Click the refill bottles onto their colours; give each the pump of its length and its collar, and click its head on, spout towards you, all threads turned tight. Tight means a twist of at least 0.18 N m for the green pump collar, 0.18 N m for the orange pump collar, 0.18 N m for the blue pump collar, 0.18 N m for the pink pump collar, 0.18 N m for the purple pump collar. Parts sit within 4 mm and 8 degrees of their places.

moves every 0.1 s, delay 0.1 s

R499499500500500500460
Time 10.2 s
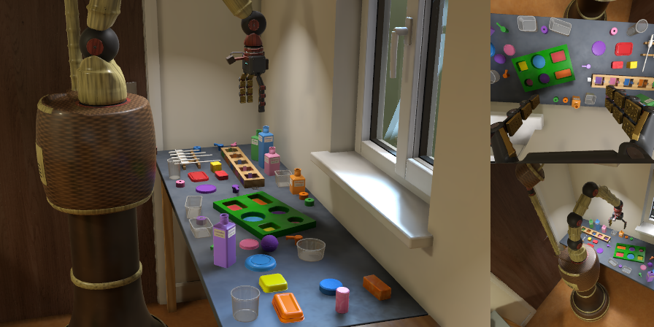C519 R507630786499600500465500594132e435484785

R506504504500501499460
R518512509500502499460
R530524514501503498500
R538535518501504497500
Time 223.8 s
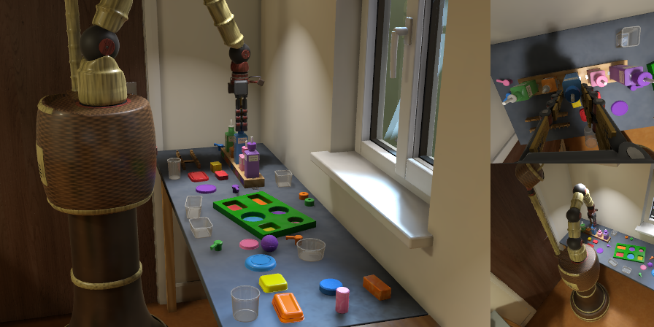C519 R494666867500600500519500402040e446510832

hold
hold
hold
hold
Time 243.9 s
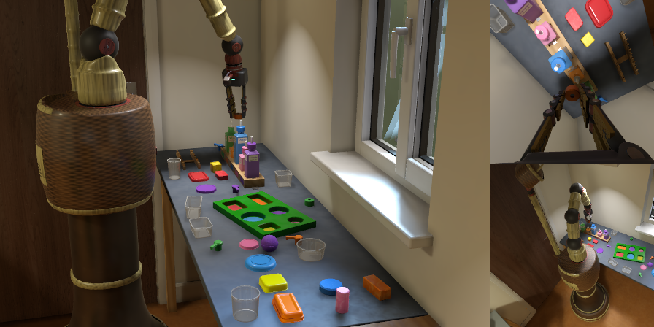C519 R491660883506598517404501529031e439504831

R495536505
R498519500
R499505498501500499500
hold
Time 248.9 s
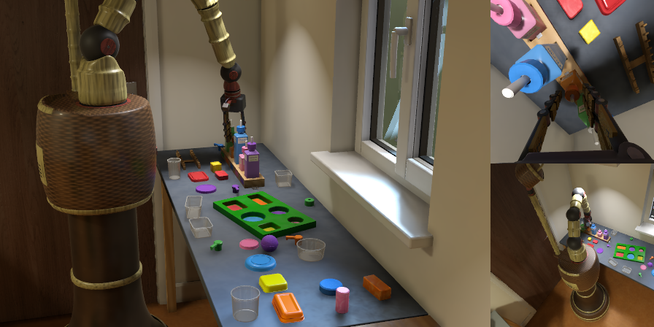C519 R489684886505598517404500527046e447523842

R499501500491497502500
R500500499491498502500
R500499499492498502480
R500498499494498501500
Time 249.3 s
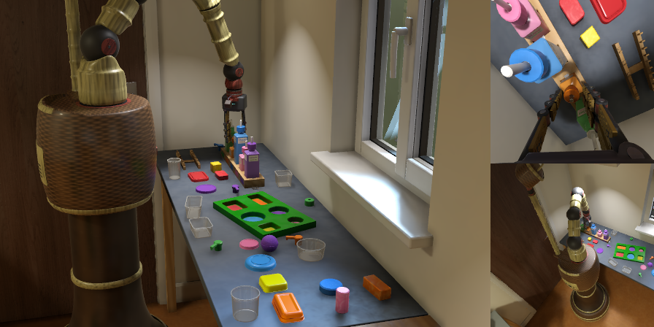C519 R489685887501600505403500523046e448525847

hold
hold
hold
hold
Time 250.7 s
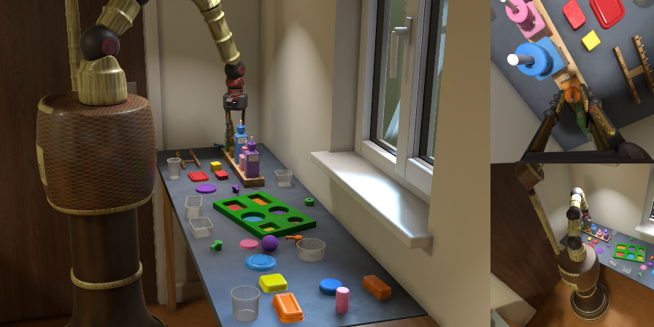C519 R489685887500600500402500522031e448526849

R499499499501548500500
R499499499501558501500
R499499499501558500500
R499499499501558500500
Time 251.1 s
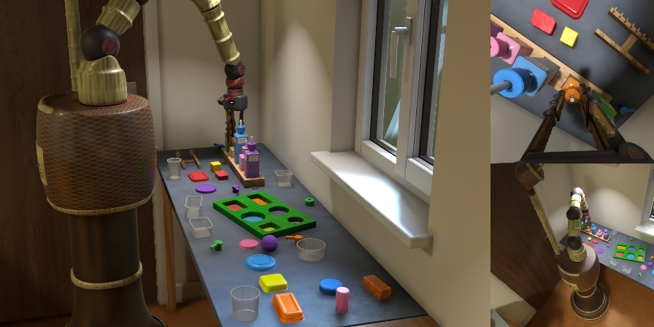C519 R489685887500600500428500570031e448527849

R499499499501558500500
R499499499501558500500
R499499499501559500500
R499499499501559500500
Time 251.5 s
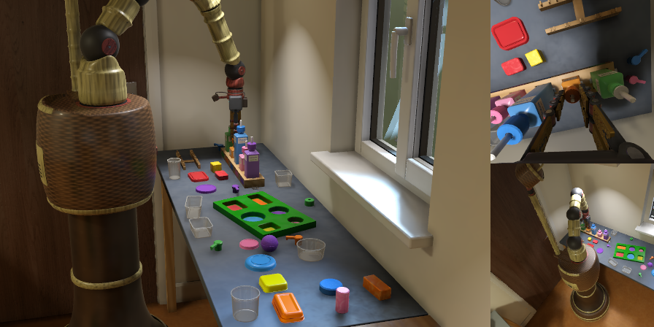C519 R489685887500600499506501600031e448527849

R499499499501558500500
R499499499501558500500
R499499499501558499500
R499499499501558499500
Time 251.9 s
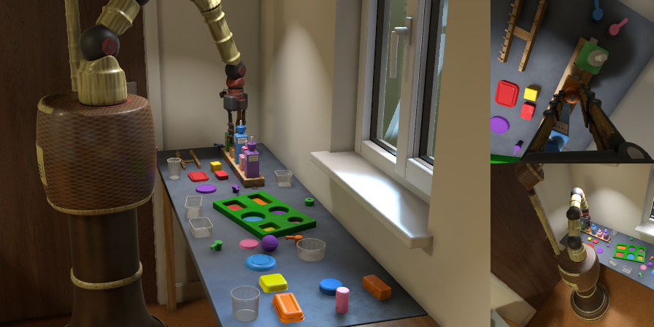C519 R489685887499600499580501560031e448527849

R499499499501559500500
R499499499501559500500
R499499499500554499510
R499498499500534499509
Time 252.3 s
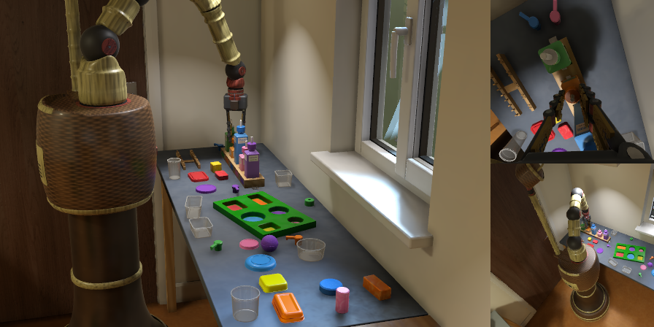C519 R489685887499600500598501478031e448527848

R499498499501513500500
hold
hold
hold
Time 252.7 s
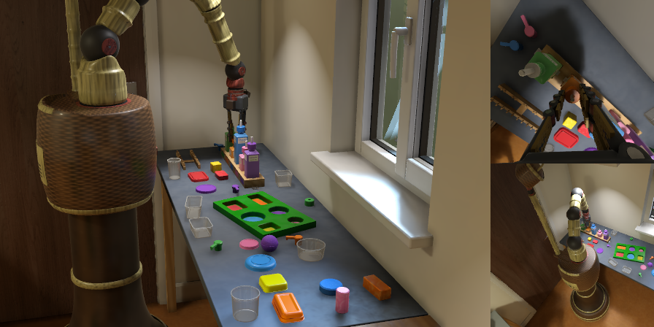C519 R489685887500600500587500450034e448527848

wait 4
R499498498
hold
R499498498
hold
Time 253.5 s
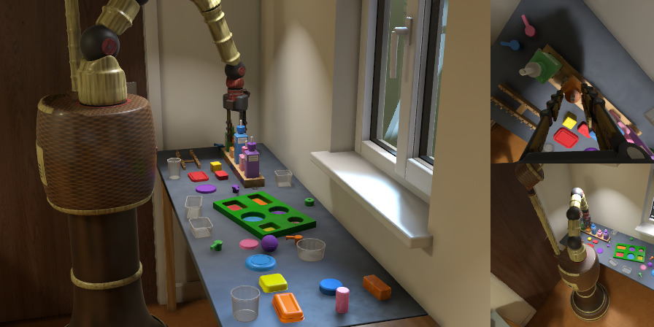C519 R489685887500600500587500450040e448527848

hold
R499498499500476500500
R499498499500452499500
R499498499500442499500
R499498498500441500500
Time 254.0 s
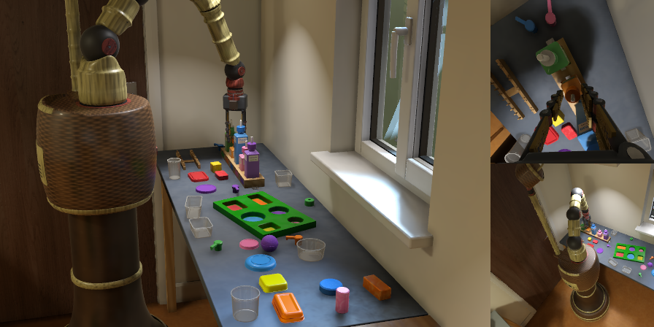C519 R489685887500600500600500493040e448527848

R500498498499441500500
R500498499500441500500
R499498499500441500500
R499498499500442499500
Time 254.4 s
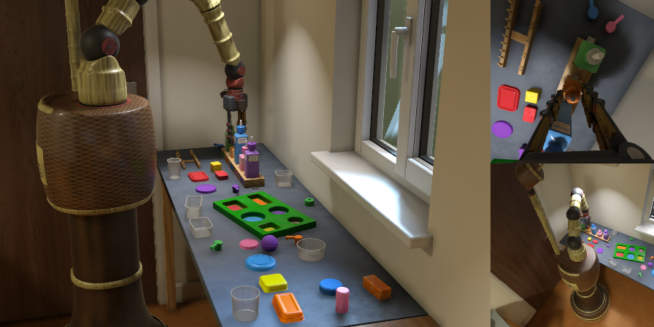C519 R489685887500600500570500572040e448527848

R499498499500442499500
R499498499500441500500
R500498499500441500500
R500498499500441500500
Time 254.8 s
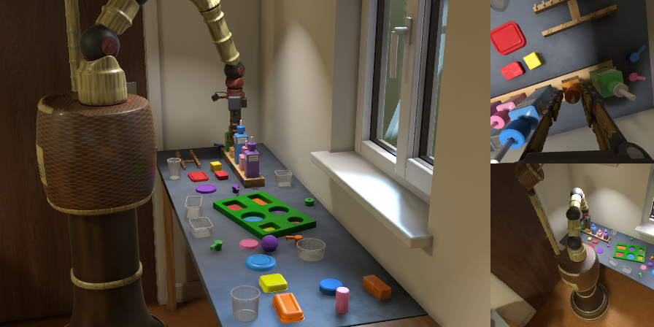C519 R489685887500600500490500600040e448527848

R500498498500441500500
R499498498500441500500
R499498499500441499500
R499498499500441499500
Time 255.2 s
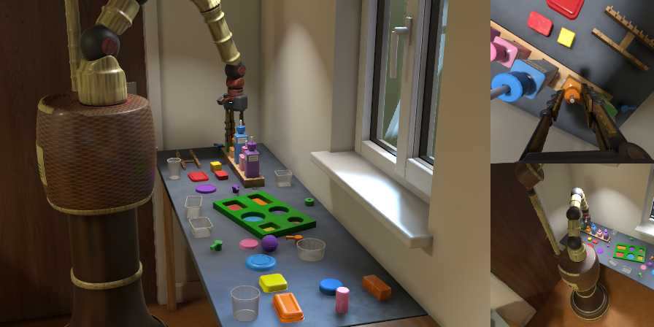C519 R489685887500600500418500557040e448527848

R499498499500442500500
R500498499500442500500
R500499499500441499500
R499499498500441499500
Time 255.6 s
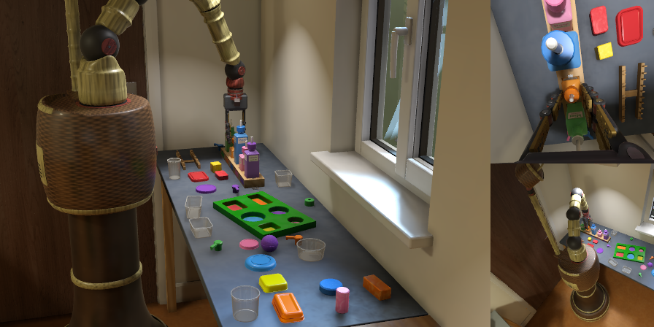C519 R489685887500600500403500474040e448527848

R499498499500441500500
R500497499500441500500
R500498499500441499500
R499499498500442499500
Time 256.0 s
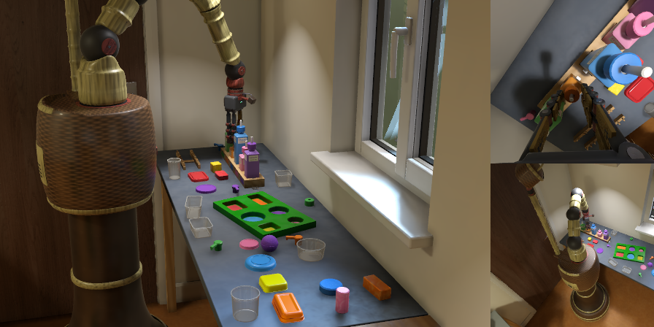C519 R489685887500600500458500409040e448527848

R499498499500442500500
R499497499500445500486
R499498499500465500500
R499499498500487500500
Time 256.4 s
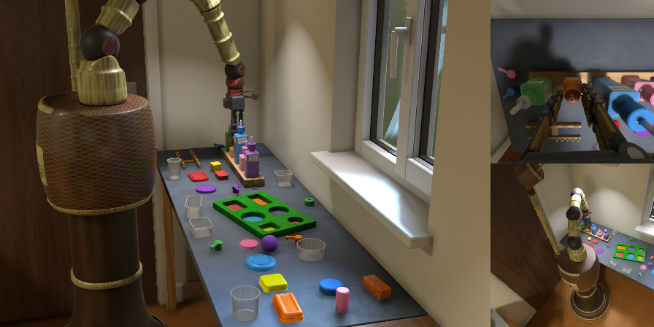C519 R489685887500600500536500407040e448527848

R500498499
hold
hold
hold
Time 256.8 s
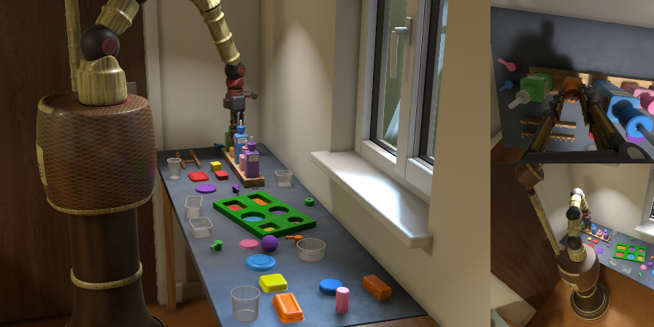C519 R489685887500600500541500409032e448527848

R500498499500500500492
hold
hold
Re505499505
hold
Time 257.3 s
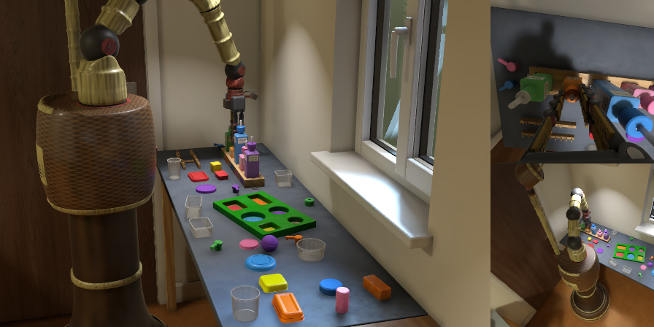C519 R489685887500600500541500409031e448527848

R500498499500500499504
hold
hold
R500498498500524500500
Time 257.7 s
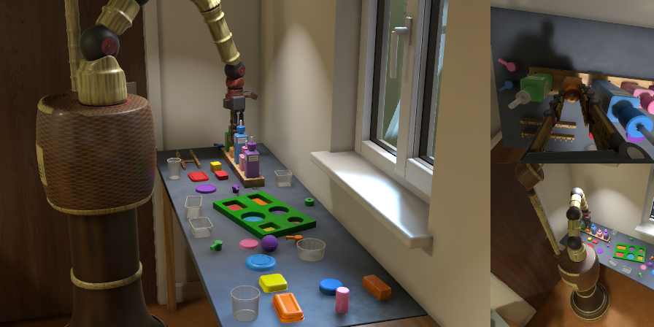C519 R489685887500600500541500409031e448527848

R500498498500548500500
R500498498500559500500
R499498498500560500500
R499498498500560500500
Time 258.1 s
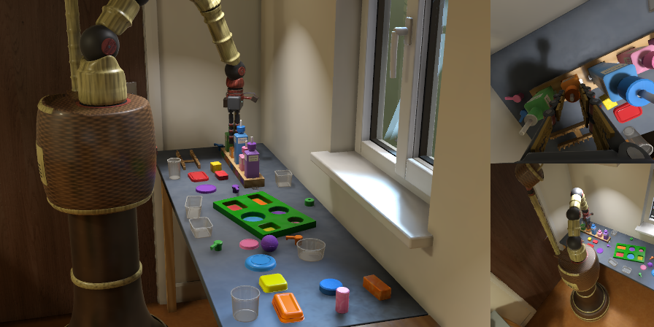C519 R489685887500600500476500403031e448527848

R499498498500559500500
R499498497500559500500
R499498497500560500500
R499498497500560500500
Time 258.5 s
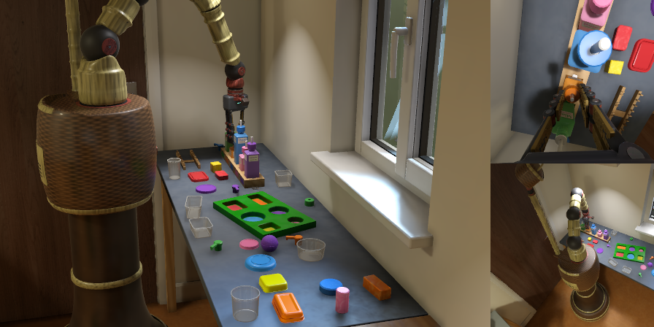C519 R489686887500600500410500456031e448527848

R498498497500560500500
R498498497500560500500
R498498497500560500500
R498498497500559500500
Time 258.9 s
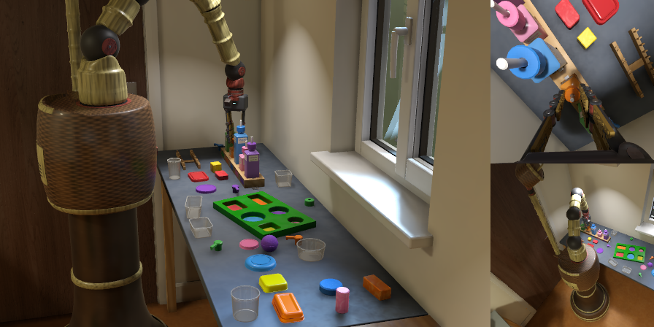C519 R489686887500600500409500541031e448527848

R497498497501559500500
R497498497501560500500
R497498498500560501500
R497498498500560501500
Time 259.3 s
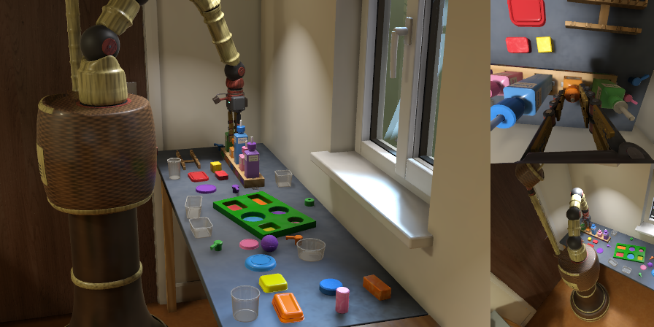C519 R490686887501600500472500596031e448527848

R497498498501560501500
R497498498501559501500
R497498499501559501500
R497498499501560500500
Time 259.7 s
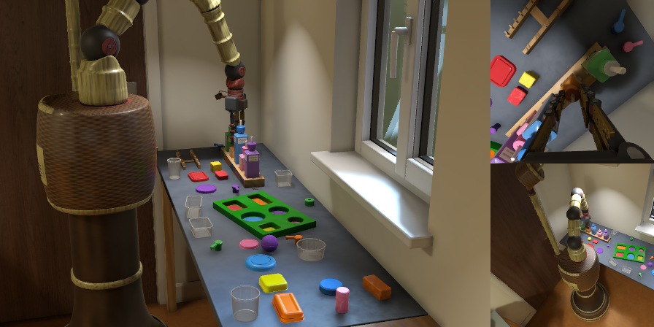C519 R489686887500600499555500583031e448527848

R498498499501560500500
R498498499501560500500
R498498499501560500500
R498498500501559500500
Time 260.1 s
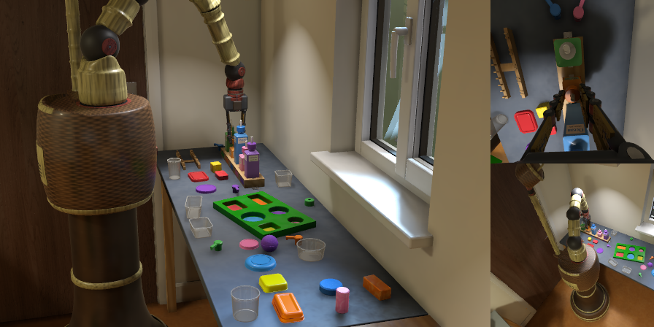C519 R489686887500600499599500510031e448527848

R499498500501555500510
R499498499501535500509
R499498499501514500500
hold
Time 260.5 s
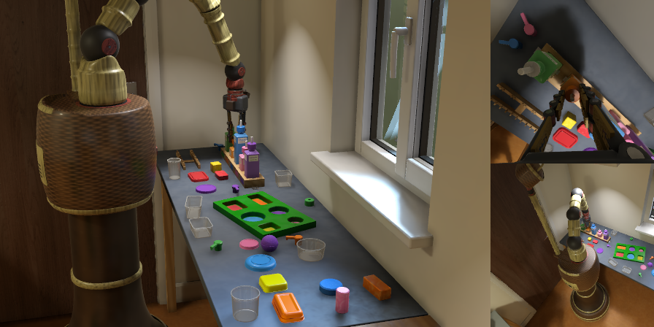C519 R489686887500600500586500449031e448528848

hold
hold
hold
hold
R499498499500476500500
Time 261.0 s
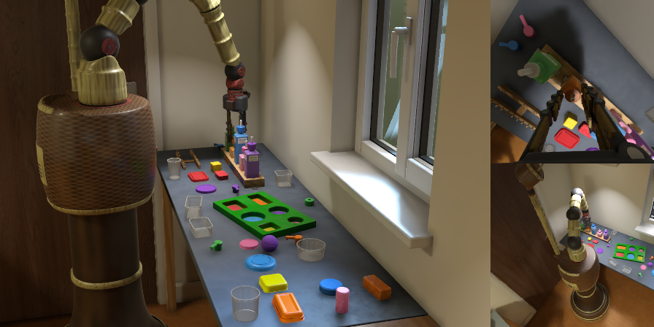C519 R489686887500600500586500449040e448527848

R499498499500451500500
R499498499500442499500
R500498499500442499500
R499498499500441500500
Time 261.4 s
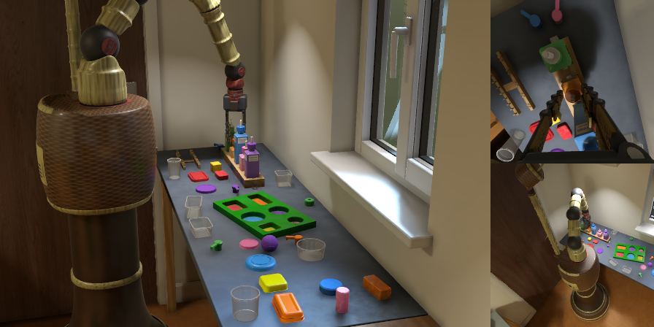C519 R489686887500600500600500502040e448527848

R500498499500441500500
R500498498500441500500
R499498498500441500500
R499498499500442500500
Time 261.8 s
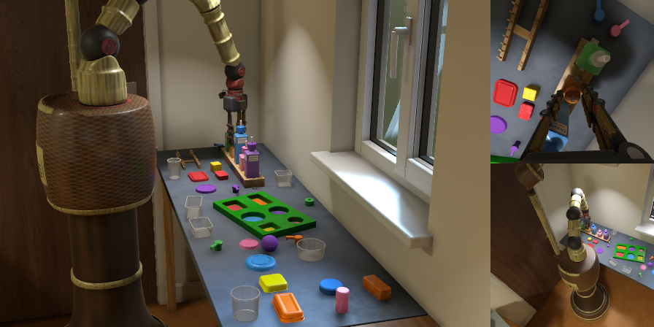C519 R489686887500600500563500578040e448528848

R499498499500442499500
R500498499500441499500
R499498498500441500500
R500498499500442500500
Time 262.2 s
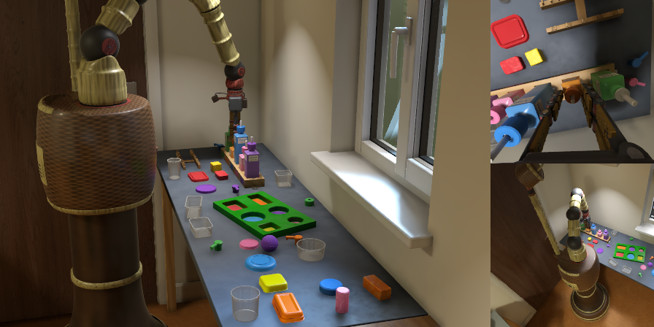C519 R489686887500600500481500598040e448527848

R500498499500442500500
R499498499500441499500
R499498498500441499500
R499498498500441500500
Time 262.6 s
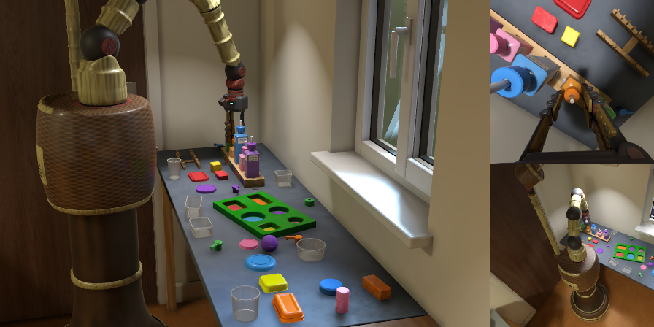C519 R489686887500600500413500550040e448528848

R500498499500442500500
R500498499500442499500
R499498499500441499500
R499498499500441500500
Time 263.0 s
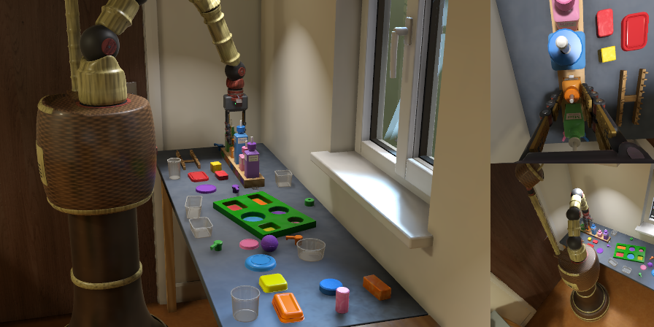C519 R489686887500600500406500466040e448528848

R499498499500442500500
R499499499500442499500
R499498499500441499500
R499498498500441500500
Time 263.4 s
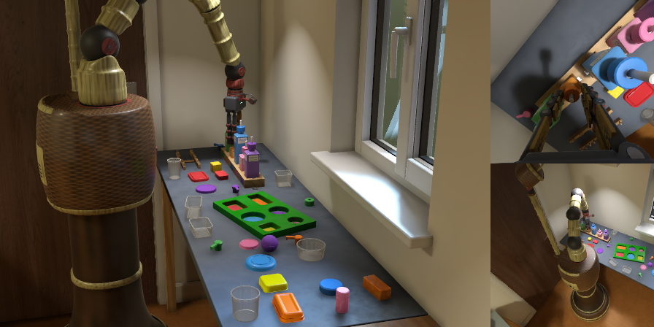C519 R489686887500600500465500406040e448528848

R500498499500445500486
R499499499500466500500
R499498499500487500500
hold
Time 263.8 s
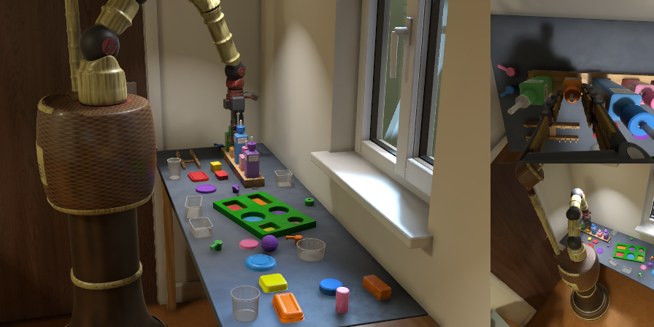C519 R489686887500600500536500407040e448528848

hold
hold
hold
hold
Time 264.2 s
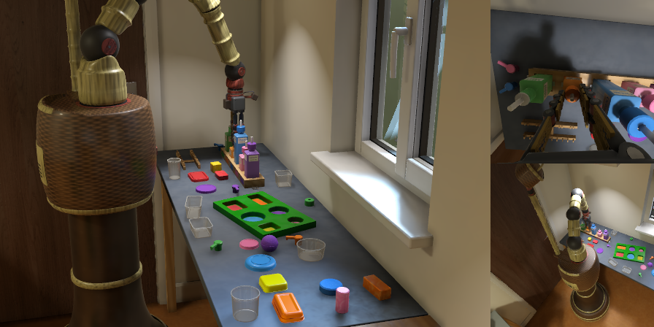C519 R489686887500600500538500408032e448528848

R499498499500500500492
hold
hold
hold
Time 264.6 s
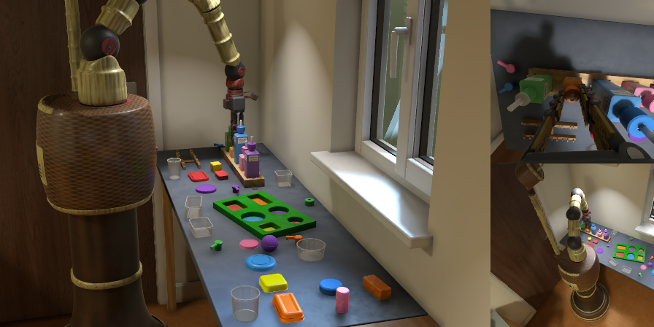C519 R489686887500600500538500408031e448528848

R499498498500524500500
R499499498500549500500
R499499498500558500500
R499499498500558500500
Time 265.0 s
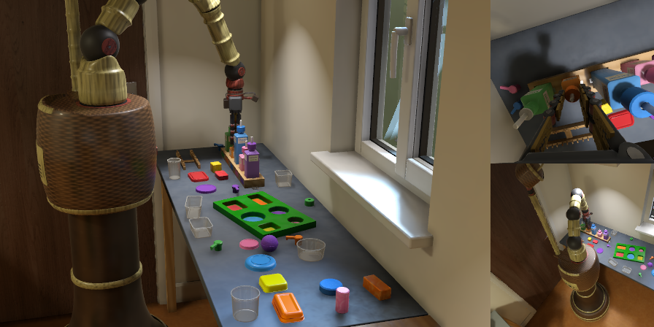C519 R489686887500600500493500400031e448528848

R499499498500559500500
R499499498500559500500
R499499498500559500500
R499499497501559500500
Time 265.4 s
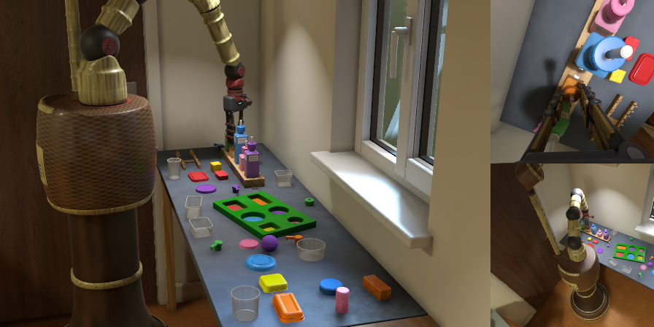C519 R489686887500600500420500440031e448528848

R499499497501559500500
R498499497500559500500
R498499497500558500500
R498499497500558500500
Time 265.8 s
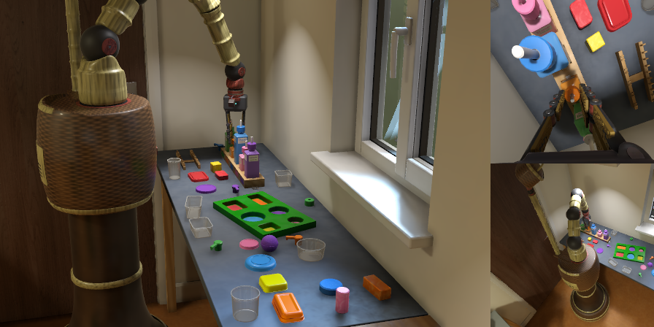C519 R489686887500600500403500523031e448528848

R498499497500559500500
R498499497500559500500
R497499497500559500500
R497499498501559501500
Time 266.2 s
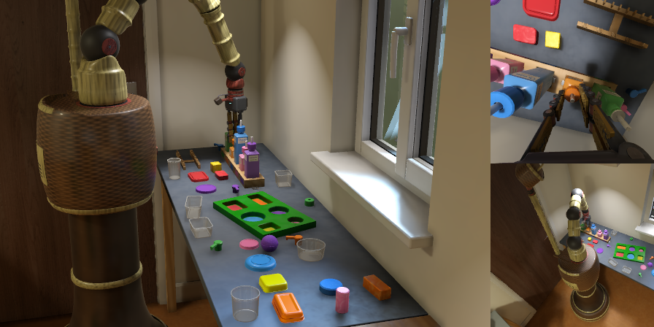C519 R490686887500600500454500589031e448528848

R497499498501558501500
R497499498500558501500
R497499498500559501500
R497499499501559500500
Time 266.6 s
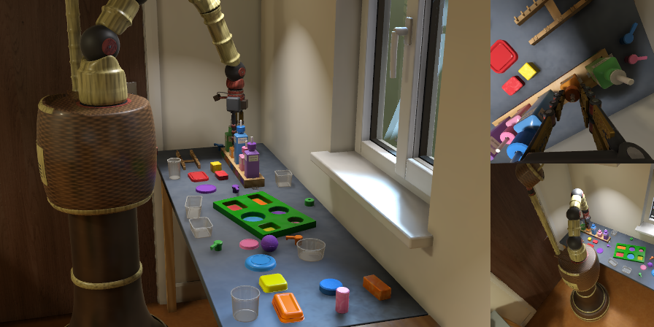C519 R490686887500600500538500593031e448528848

R497499499501559500500
R498499499501559501500
R498499499501558500500
R498499499501558500500
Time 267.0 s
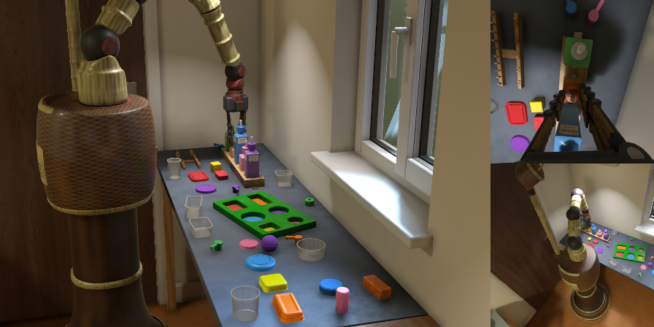C519 R489686887500600500595500530031e448528848

R498499499501559500500
R498499499501555500510
R499498499501535500509
hold
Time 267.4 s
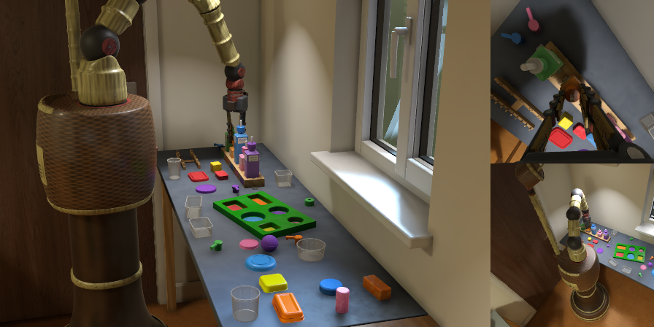C519 R489687887500600500588500453031e448528848

R499498499500502500500
hold
hold
hold
hold
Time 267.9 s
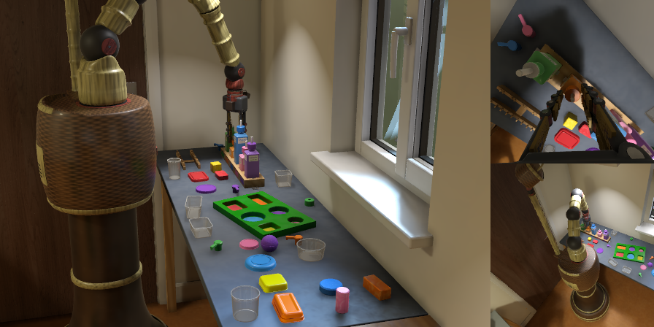C519 R489687887500600500586500448040e448528848

R499498499500476500500
R499498499500452500500
R499498499500442500500
R500498499500442500500
